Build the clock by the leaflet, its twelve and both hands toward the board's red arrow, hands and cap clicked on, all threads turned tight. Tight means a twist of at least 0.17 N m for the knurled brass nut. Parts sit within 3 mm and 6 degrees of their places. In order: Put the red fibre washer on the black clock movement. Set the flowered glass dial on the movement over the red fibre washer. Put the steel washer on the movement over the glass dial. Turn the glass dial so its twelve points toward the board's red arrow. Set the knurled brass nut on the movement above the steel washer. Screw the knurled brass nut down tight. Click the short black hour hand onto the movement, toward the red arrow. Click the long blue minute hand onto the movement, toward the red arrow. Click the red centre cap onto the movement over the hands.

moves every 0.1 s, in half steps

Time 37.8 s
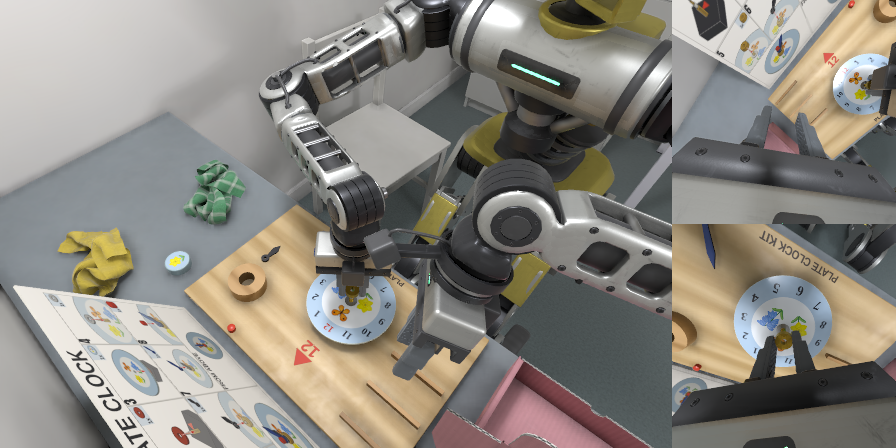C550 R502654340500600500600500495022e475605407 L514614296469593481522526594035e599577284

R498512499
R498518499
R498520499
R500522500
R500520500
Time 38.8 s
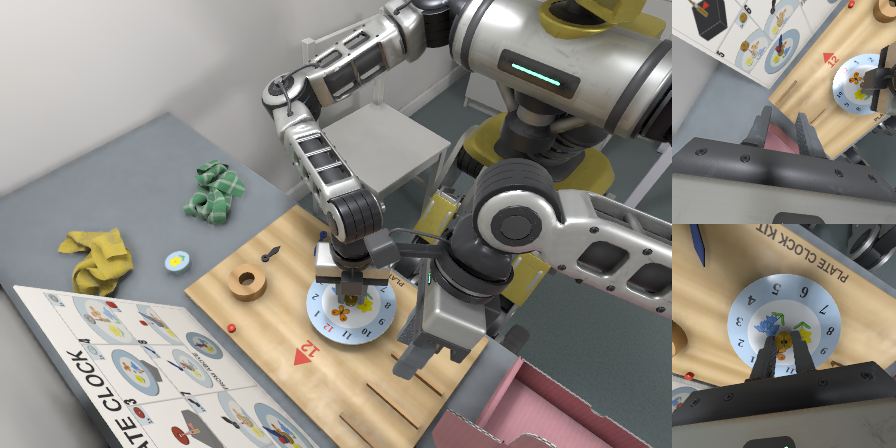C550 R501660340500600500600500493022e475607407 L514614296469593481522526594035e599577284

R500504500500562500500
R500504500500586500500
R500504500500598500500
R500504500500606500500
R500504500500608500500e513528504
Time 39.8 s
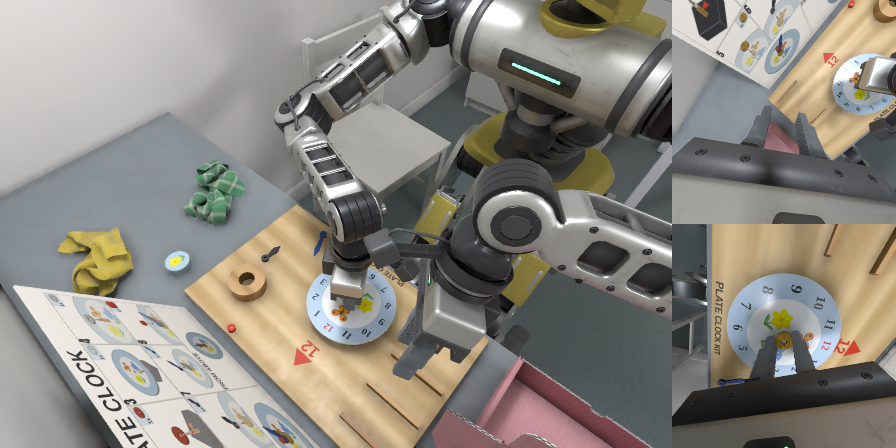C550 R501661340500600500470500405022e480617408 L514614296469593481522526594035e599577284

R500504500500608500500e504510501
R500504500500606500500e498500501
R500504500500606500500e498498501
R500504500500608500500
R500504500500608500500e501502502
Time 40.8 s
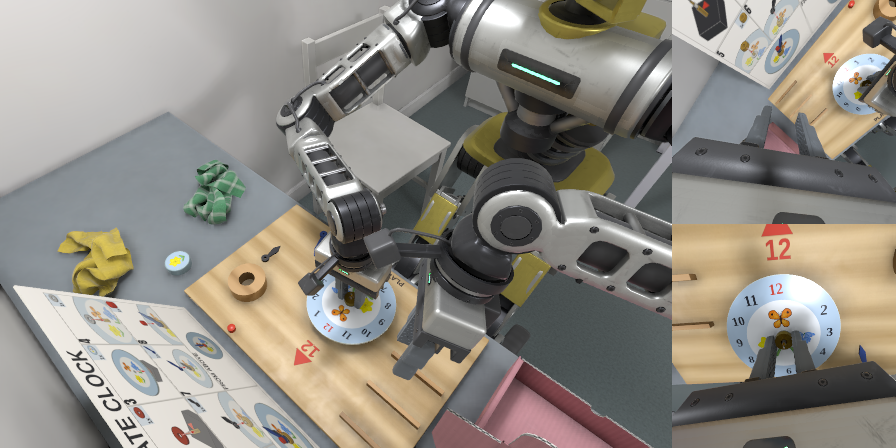C550 R501661340500600500416500554022e481618408 L514614296469593481522526594035e599577284

R500502500500606500500e499500502
R500502500500606500500e500500500
R500502500500606500500
R500502500500606500500e500500500
R500502500500606500500e498498501
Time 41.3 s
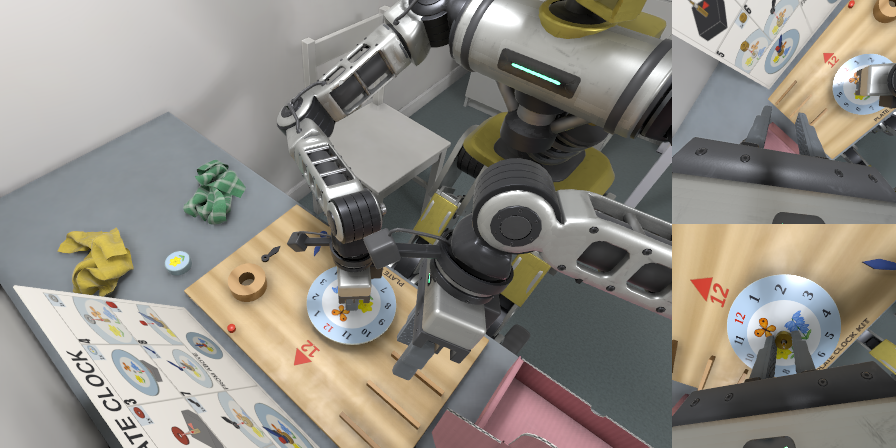C550 R501661340500600500497500600022e481618408 L514614296469593481522526594035e599577284

R500502500500606500500e496496501
R500502500500604500500
R500502500500594500500
R500502500500576500500
R499502502500544500500
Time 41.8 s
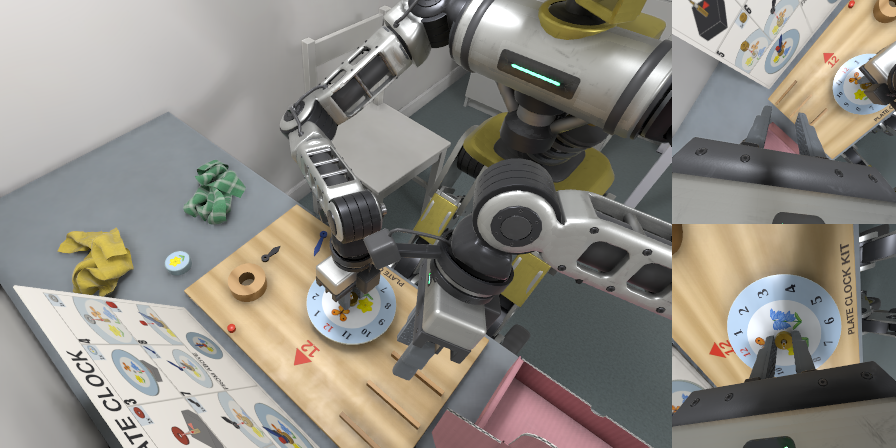C550 R501661340500600500577500563022e482620408 L514614296469593481522526594035e599577284

R499502502500516500500
hold
hold
R500502500500500500510 L512514510501494502500
R500500500500494500500 L523532520505486506500
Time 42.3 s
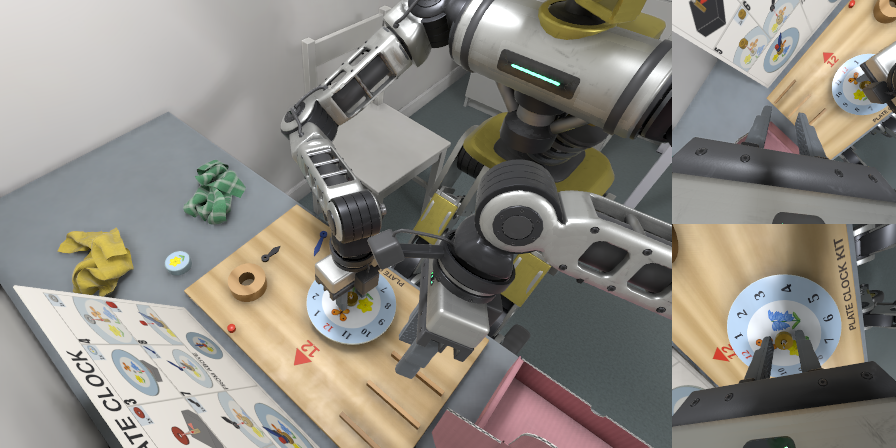C550 R501661340500600500579500561032e482621408 L516616297468593481519526595035e599578284

R500500500500468500500 L534554527508476509500
R500498500500438500500 L538566532509472511500
R500498500500414500500 L540574535509470511500
R500500500500400500500 L538578532511468512500
R500500500500394500500 L538580532511468512500e534538500
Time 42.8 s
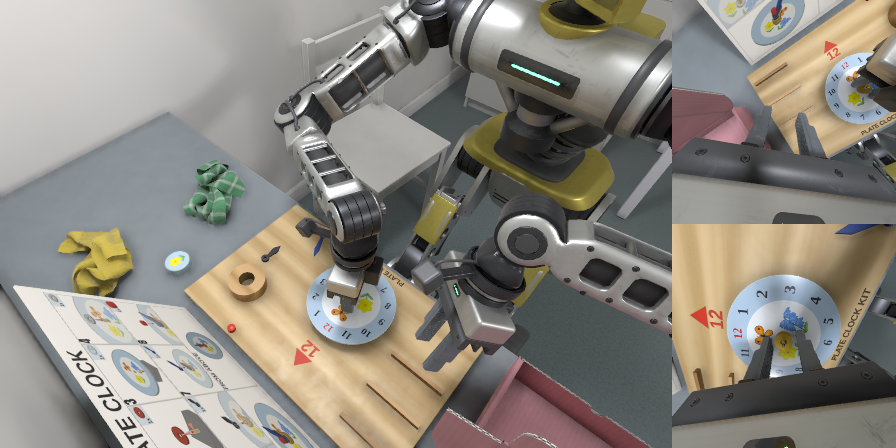C550 R501661340500600500532500595032e480617408 L524633305464591480494519598035e608588283

R500500500500392500500 L539580530511470512500
R500500500500392500500 L536580532511470512500
R500500500500392500500 L534582531511470512500
R500500500500392500500 L535582529511470512500
R500500500500392500500 L532578526511472512500
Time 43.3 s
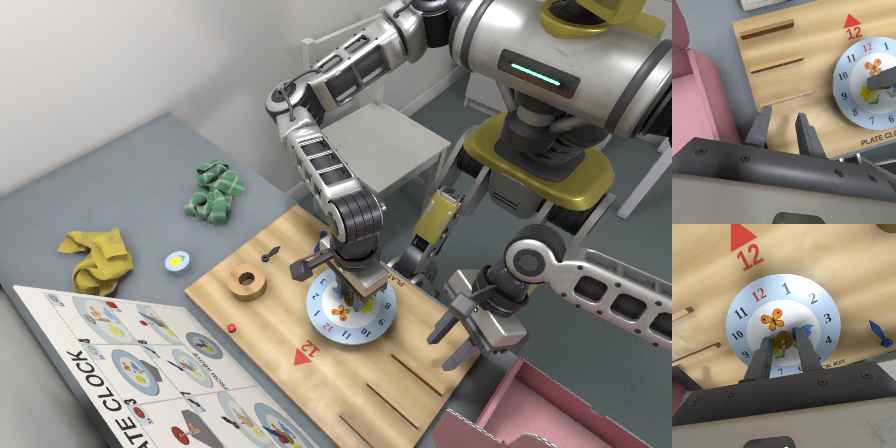C550 R501661340500600500438500579032e477611408 L534654313460589479465507594035e616600285

R500500500500392500500 L525564520510478509500
R500500500500392500500 L517548513507484506500
R500500500500392500500 L508534507503492503500
R500500500500392500500 L503522503
R500498500500392500500 L500514500
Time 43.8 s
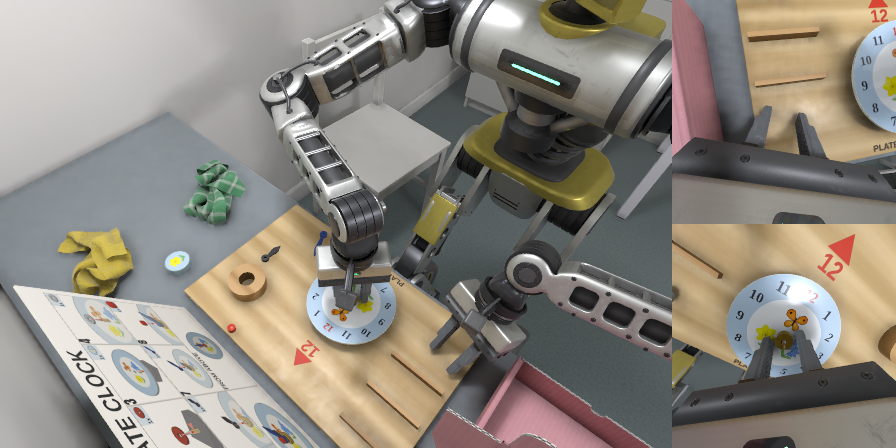C550 R501661340500600500402500482032e475606407 L538667316458588478454500589035e620608287

R500500500501392498500 L500512500
R500500500500392500500
R498500499500392500500
R498500499500392500500
R500500500500392500500
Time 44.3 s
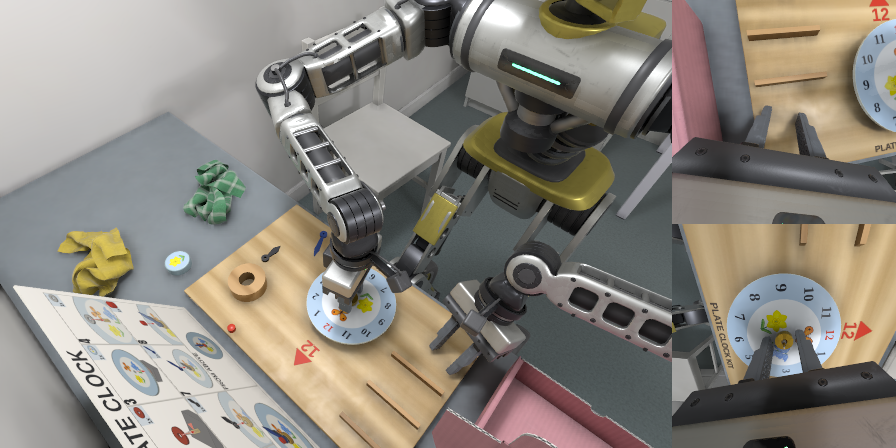C550 R501661340500600500461500408032e474601407 L538667316458588478454500589035e620608288

R500500500500392500500
R501500498500392500500
R500502500502392501500
R501500498500390500500
R500500500501390498500
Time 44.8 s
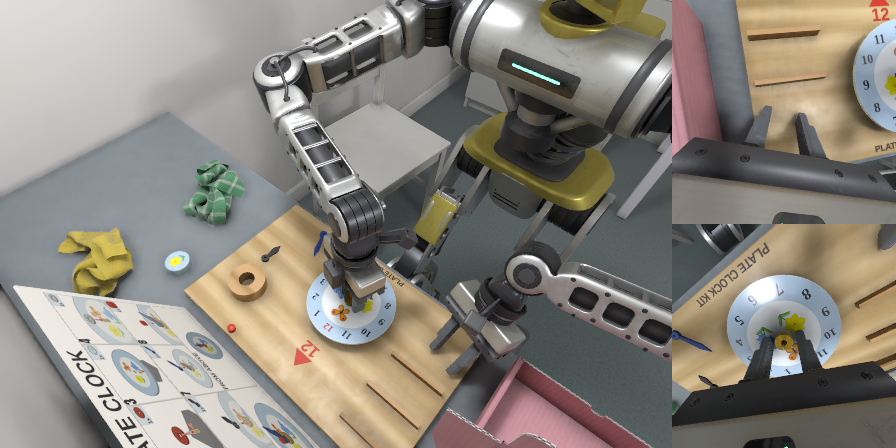C550 R502661340500600500557500418032e473598406 L538667316458588478454500589035e620608288

R498500499500392500500
R498500499500392500500
R500500500500394500500
R500500500500406500500
R500500500500422500500
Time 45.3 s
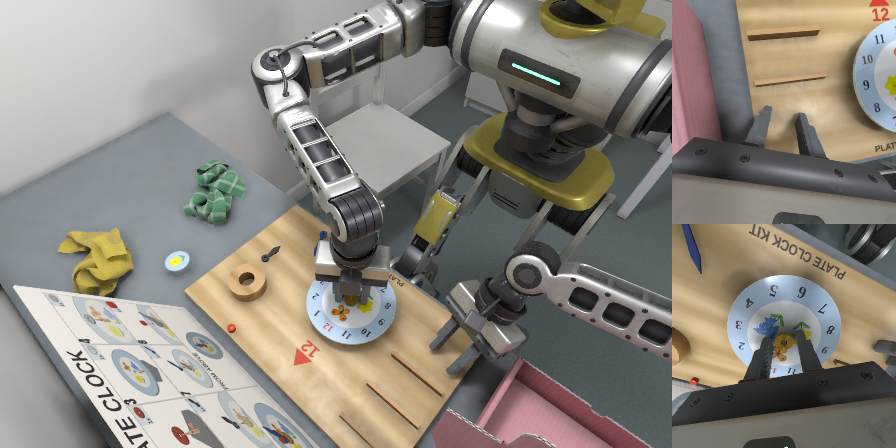C550 R501661340500600500599500488032e472595406 L538667316458588478454500589035e620608288

R500500500500454500500
hold
R500502500500498500500
R501500498500500500467
hold
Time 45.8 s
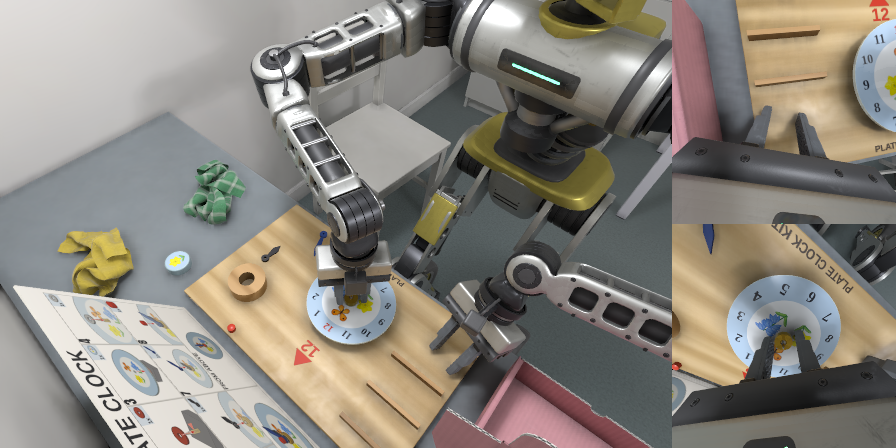C550 R502661340500600500600500509030e472594405 L538667316458588478454500589035e620608288

R500500500
hold
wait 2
R500500500502530501500
R500500500502564501500
R500500500500588500500
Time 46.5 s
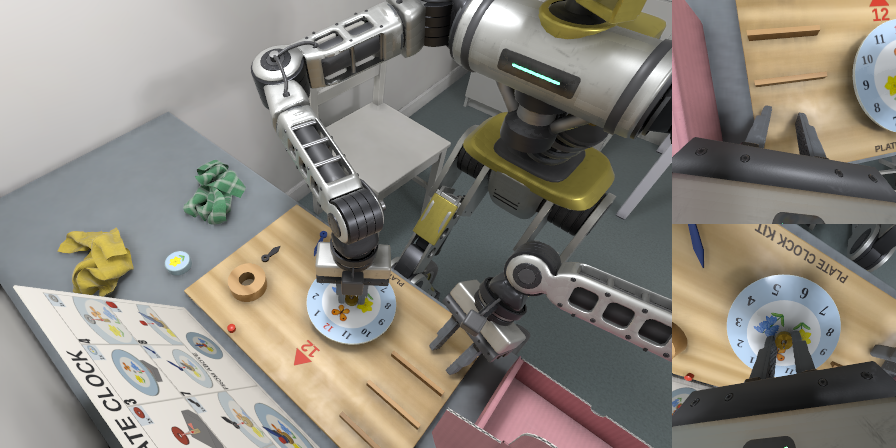C550 R502661340500600500599500487022e473595405 L538667316458588478454500589035e620608288

R500500500500600500500
R500500500500606500500
R500500500500606500500
R500500500500606500500
R500500500500608500500
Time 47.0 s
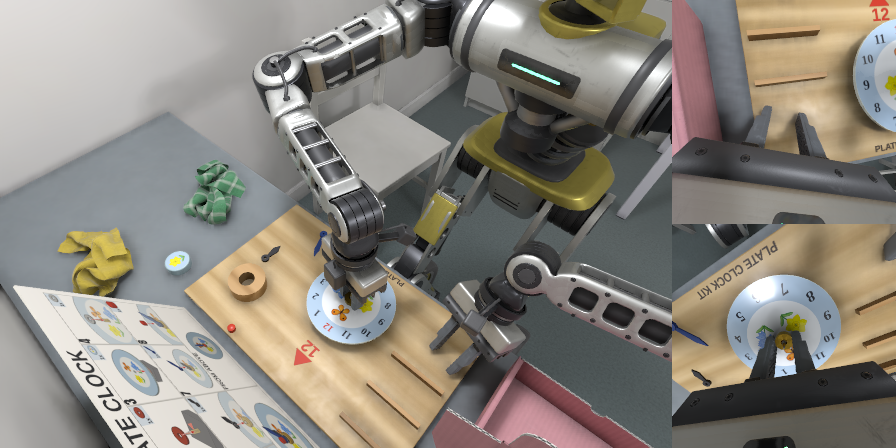C550 R502661340500600500547500412022e473598406 L538667316458588478454500589035e620608288

R500500500500608500500
R500500500501608498500
R500500500501606498500
R500500500500606500500
R500500500500608500500
